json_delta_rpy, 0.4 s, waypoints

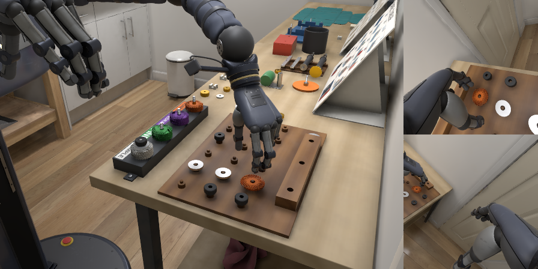R 440 -278 331, 0 0 -100, 100 0 0, 96, tips 15 -12 123, 21 106 124, 4 106 125, -13 107 122, -28 104 102. L 634 -2 76, -1 0 -100, -64 77 1, 64, tips 15 -7 125, 23 -86 126, 7 -86 125, -10 -40 66, -21 -39 60. Base. Camera 703 -587 472, -24 83 -51, 96 27 -1

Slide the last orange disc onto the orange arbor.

{"right": {"position": {"x": 0.0, "y": 0.8, "z": 0.3}}, "left": {"position": {"x": 14.2, "y": -16.8, "z": -27.4}, "rotation": {"roll": -0.2, "pitch": -0.7, "yaw": 0.0}, "thumb": {"thumb_x": 0.2, "thumb_y": 0.5, "thumb_z": 0.0}, "index": {"index_x": -0.1, "index_y": 0.1, "index_z": 0.0}, "middle": {"middle_x": 0.0, "middle_y": -0.2, "middle_z": 0.0}, "ring": {"ring_x": -0.1, "ring_y": -0.8, "ring_z": -0.8}, "little": {"little_x": 0.3, "little_y": 0.1, "little_z": 0.0}}, "base": {"forward": 0.1, "left": 0.0, "turn_left": 0.0}}
